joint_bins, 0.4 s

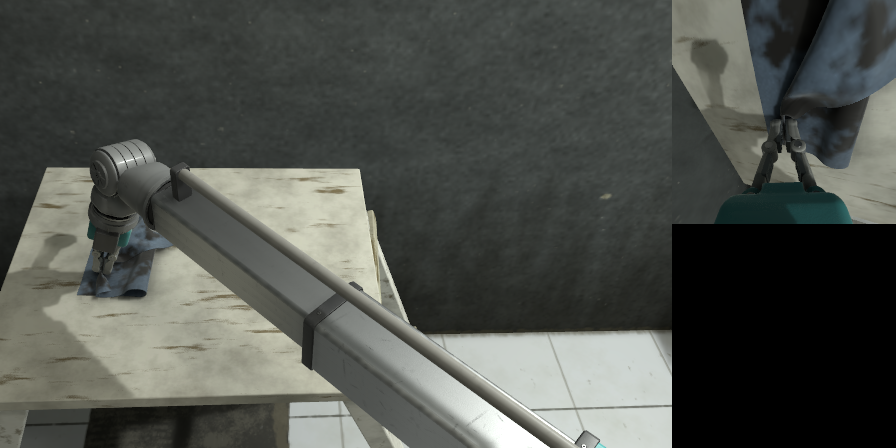R joints -43 256 256 13 -79 46, 770 738 740, 0 29 -96, -7 -95 -29, 2. Torso joints 427. Camera 5 486 1524, 73 -10 -67, -7 -100 6

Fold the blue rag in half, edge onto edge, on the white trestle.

128 128 128 128 128 128 103 128
